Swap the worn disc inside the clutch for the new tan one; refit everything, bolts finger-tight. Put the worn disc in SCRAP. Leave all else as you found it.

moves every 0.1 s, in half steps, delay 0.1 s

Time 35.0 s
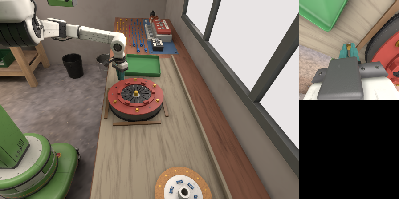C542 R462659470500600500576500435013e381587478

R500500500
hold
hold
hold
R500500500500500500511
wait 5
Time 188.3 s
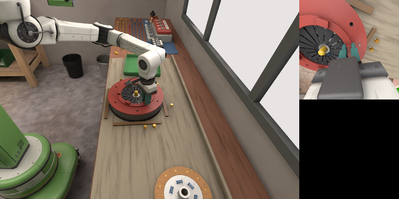C542 R503646406500600500559500419015e444584464

hold
R497492500499500498500
R498478501495500497500
R498462501489500493500
R497452503484500490500
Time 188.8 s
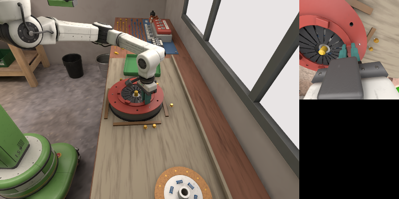C542 R503643406504600496559495419015e441584466

R495446504484500490500
R494446505484500490500e464494522
R491446511481500490500e455496525
R487446519480500488500e441504526
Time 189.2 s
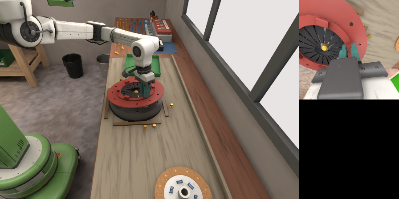C542 R502633407513598483558479421015e432584471

R482442525477500485500e428510526
R479442528477500482500e423512523
R479444528477500482500e422520516
R479444528476500484500e424524509
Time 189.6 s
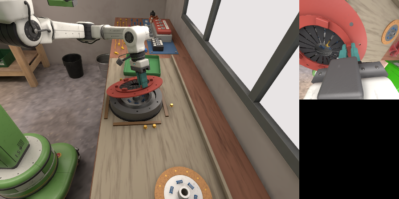C542 R498622413525591466553458426015e416589475

R479442528476498484500e426528505
R478444529475498482500e429528500
R475446532475500482500e430530494
R474446535475500482500e434534487
